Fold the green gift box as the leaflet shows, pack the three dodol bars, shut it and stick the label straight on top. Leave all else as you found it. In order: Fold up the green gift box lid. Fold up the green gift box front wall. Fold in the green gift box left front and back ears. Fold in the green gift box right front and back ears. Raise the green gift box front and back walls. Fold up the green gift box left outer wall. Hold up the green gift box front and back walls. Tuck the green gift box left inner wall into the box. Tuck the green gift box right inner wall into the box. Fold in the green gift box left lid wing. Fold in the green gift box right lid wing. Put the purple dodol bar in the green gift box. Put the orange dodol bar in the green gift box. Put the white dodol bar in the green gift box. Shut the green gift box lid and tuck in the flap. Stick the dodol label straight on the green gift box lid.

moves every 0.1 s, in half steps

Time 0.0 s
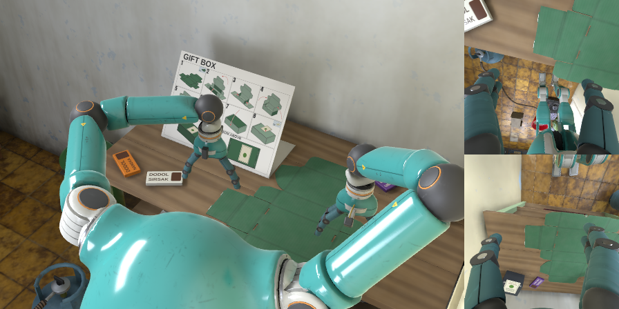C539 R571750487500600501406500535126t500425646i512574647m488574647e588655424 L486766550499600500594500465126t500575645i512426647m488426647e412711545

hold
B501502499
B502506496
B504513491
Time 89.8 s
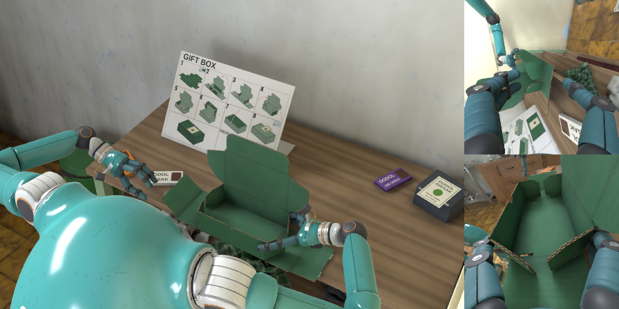C539 R531797532419541543551512585126t500420642i512576644m488577645e569769432 L438787561577544454462590523067t500543645i512459646m488458647e335754542

Rt500509504i500493503m500489504
Rt500510504i500492503m500488504
Rt500510504i500492503
hold
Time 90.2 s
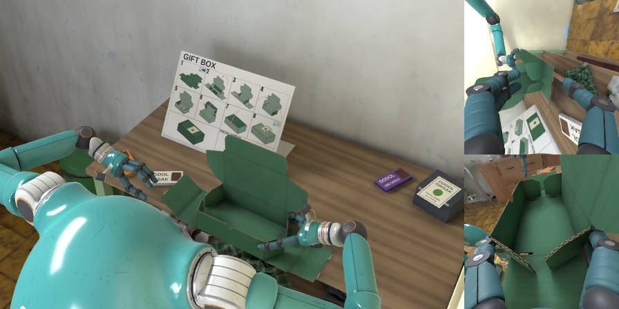C539 R531797532419541543551512585126t500420643i512572646m488575646e569769432 L438787561577544454462590523067t500543645i512459646m488458647e335754542

hold
R500502496 L508496499495490509500
R501502492 L520492500485474523500
R501502488 L530490499479464530500
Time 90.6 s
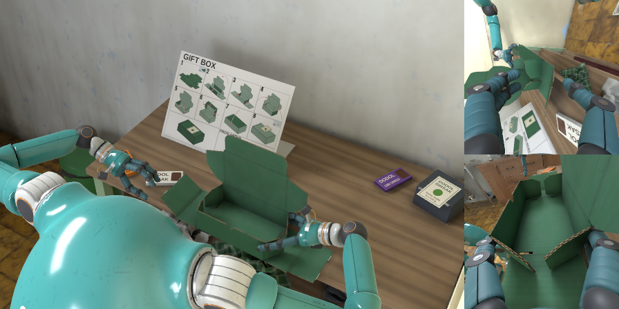C539 R531797531419541543551511585126t500420643i512572647m488574646e569769432 L440786562577548459453587514067t500543645i512459646m488458647e334750543

R503502488498498502500t500510504i500492503 L534490500476462532500e505430529
R503502492 L534490502478462534500
L534490502478462534500
L536490500476462534500
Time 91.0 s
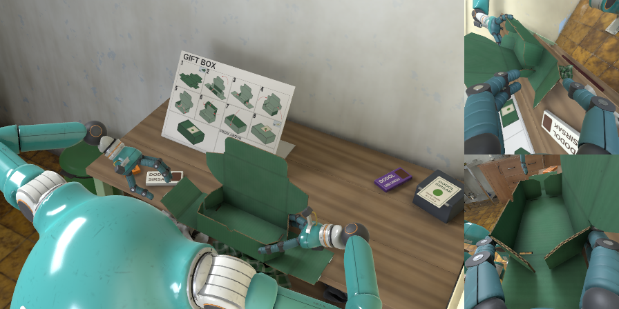C539 R532797529419541542550511586126t500420643i512572647m488574646e569769431 L448785562573562471433572484067t500543645i512459646m488458647e337735550

Ri500491503m500491503 L538490500476462534500
L538490500476462534500
L540490500476462534500
L540492500476460534500
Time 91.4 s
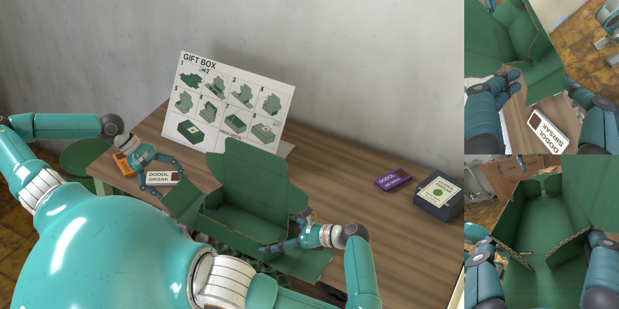C539 R532797529419541542550511586126t500420643i512572647m488574646e569769431 L455783562562576479425548454067t500543645i512459646m488458647e347732559

L540496500476460534500
L540500500476462534500
L540500498476462534500
L538500498476462532500
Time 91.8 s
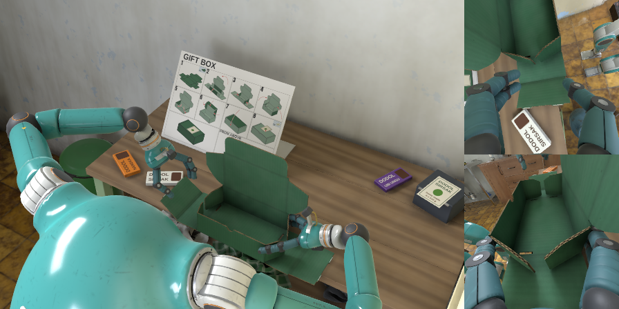C539 R532797529419541542550511586126t500420643i512572647m488574646e569769431 L464783562546587481434519427067t500543645i512459646m488458647e362737569

L536502498478462532500
L526502499485472525500
L514500500493488511500
L504500498
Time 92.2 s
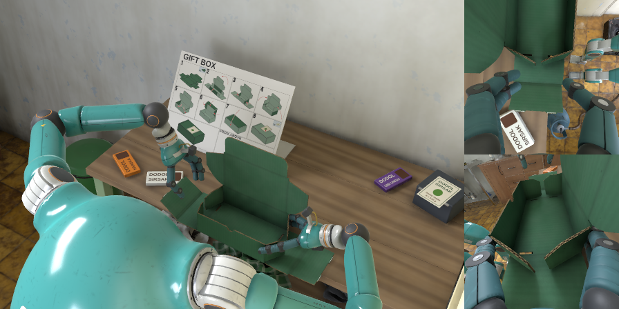C539 R532797529419541542550511586126t500420643i512572647m488574646e569769431 L469783562535592479448500415067t500543645i512459646m488458647e375738573

L500500498498498500500
L500500500
hold
hold
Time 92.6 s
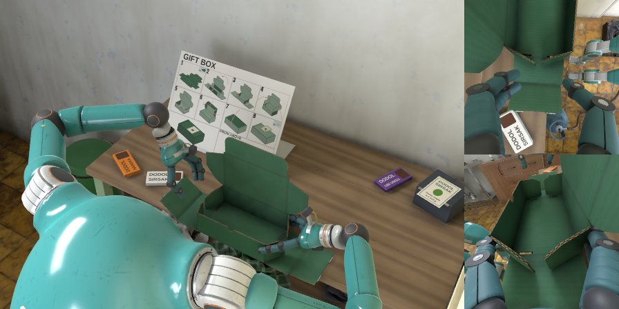C539 R532797529419541542550511586126t500420643i512572647m488574646e569769431 L469783562535591479449500414067t500543645i512459646m488458647e375738573

L502504500
L504524502500494500500
L504544504500488500500
L506550503500488500500
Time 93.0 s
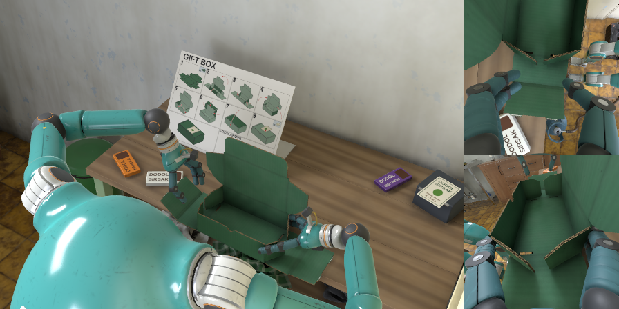C539 R532797529419541542550511586126t500420643i512572647m488574646e569769431 L470790562536591481454500411067t500543645i512459646m488458647e375741573

Rm500492502 L510546499500490500500
L517536496500492500500
L523522491500494500500
L528512485
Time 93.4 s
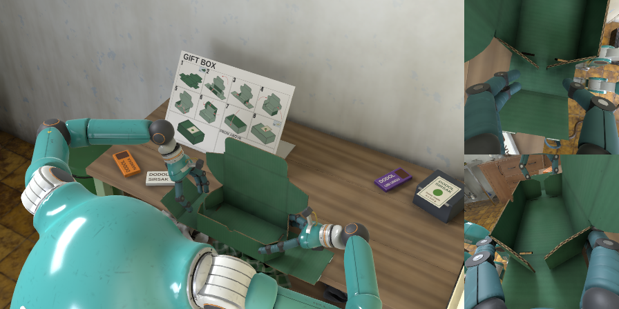C539 R532797529419541542550511586126t500420643i512572647m488574646e569769431 L474796561537591483459499409067t500543645i512459646m488458647e377746572

L532504479
L535502478
L532502481
L521500488
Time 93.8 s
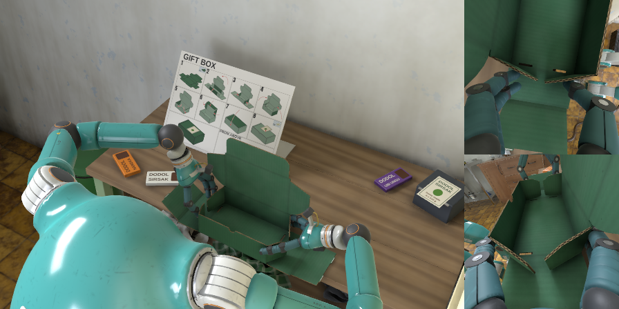C539 R533797529419541542550511586126t500419642i512572647m488574645e569769430 L480797557536592483458499409068t500543645i512458646m488458647e384748573

L511494493
R490500503 L494478503
L478460514500500498500
L466452520500506498500
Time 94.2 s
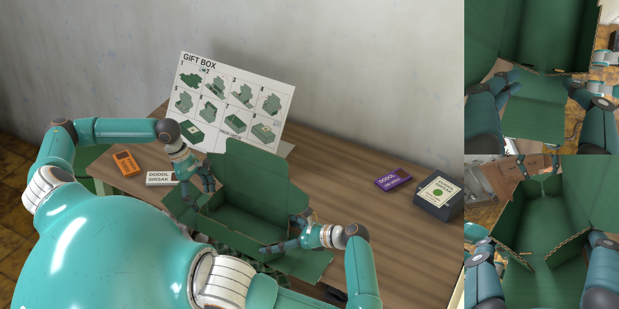C539 R532797529419540542550512586126t500419642i512572647m488574645e569769430 L477791559537591483457500410067t500543645i512458646m488458647e383746574

L461450524500512500500
L461450526500514500500
L465456522500514500500
L478472514500510500500
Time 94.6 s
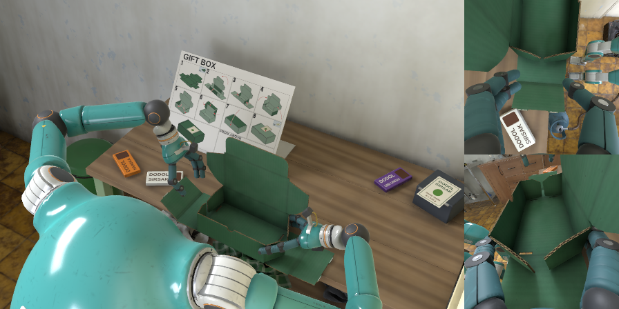C539 R532797529419540542550512586126t500419642i512572647m488574645e569769430 L469781564535591479448500414067t500543645i512458646m488458647e376739573

L491488507
hold
hold
hold
Rt500505503i500495502m500497502 L478506502513510487500t500492500i500508500m500508500
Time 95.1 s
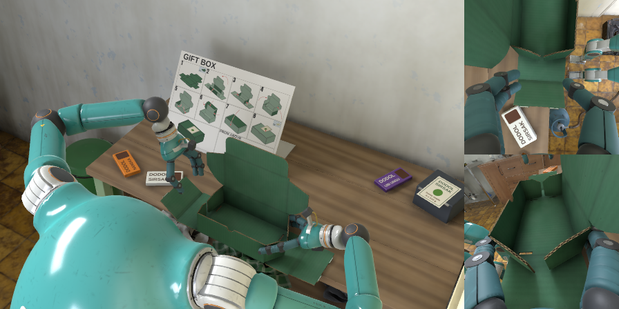C539 R532797529419540542550512586126t500419642i512572647m488574645e569769430 L469781564535591479448500415067t500543645i512458646m488458647e375738573

Rt500499500i500500501m500500501 L455512505525520473500t500488500i500512500m500512500e411482468
R498498500t500499500i500502500m500502500 L443516508530524467500t500488500i500512500m500512500
Rt500498499i500503499m500503499 L443518508532524467500t500488500i500512500m500512500
R500500502500500500500t500498499i500502499m500503499 L443522508532524467500t500499500i500501500m500502500
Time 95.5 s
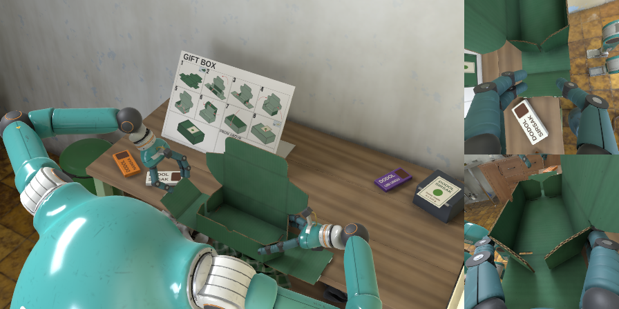C539 R531797529419541542550512586126t500416641i512575646m488576645e569769430 L458784566552585490438530428043t500530646i512470646m488471647e354733564

Rt500499499i500501499m500502499 L441528505530526467500t500499500i500501500m500502500
R500500500t500500499 L447530504530524469500t500496500i500505500m500504500
L453532503530522469500t500497500i500502500m500503500
L462532502525522473500
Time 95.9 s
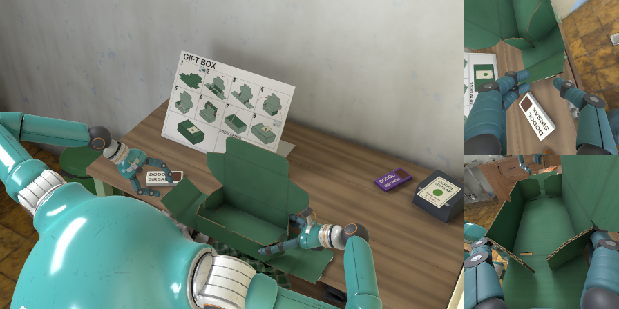C539 R531797529419540542550512586126t500414639i512577645m488579644e569769430 L447790566570571496437559449035t500527646i512474646m488475647e339721552

Re500498500 L470532503523518476500t500499500i500501500m500502500e471512471
Rt500506503m500497501 L474534501523518476500i500501500
L474542495527520473500i500501500
Rt500505503m500498501 L477550493530522469500t500498500
